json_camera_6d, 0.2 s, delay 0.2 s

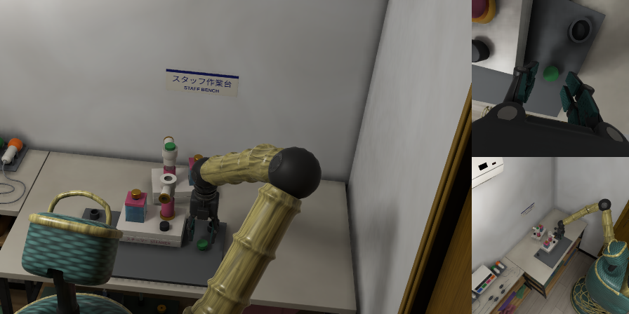R -100 229 2064, -8 81 59, 99 11 -2, 53. Camera 1481, 7 -81 -59
{"arm": {"position": [-0.100, 0.229, 2.064], "rotation": [0.078, -0.582, 0.809, 0.994, 0.108, -0.018], "gripper": 0.053}}

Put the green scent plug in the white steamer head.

{"arm": {"position": [-0.100, 0.232, 2.066], "rotation": [0.078, -0.583, 0.809, 0.994, 0.108, -0.018], "gripper": 0.053}}
